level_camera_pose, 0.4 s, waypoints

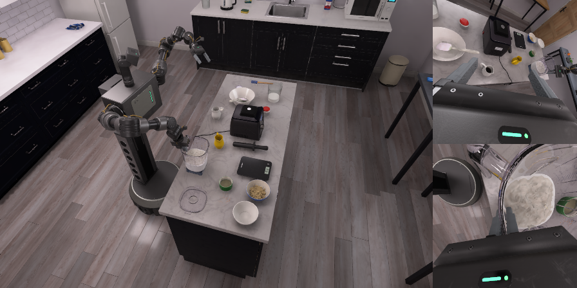R -256 1298 1174, 17 97 17, 96 -13 -25, 8. L -129 1031 1816, 54 57 -61, -52 -34 -78, 110. Base. Camera 1490, -3 73 68, 100 4 0
R436825543517597517596487475008 L468758704554557439448466422110 B500500500

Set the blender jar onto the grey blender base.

R443802538525596512590481460000 L467758705554557438448466422110
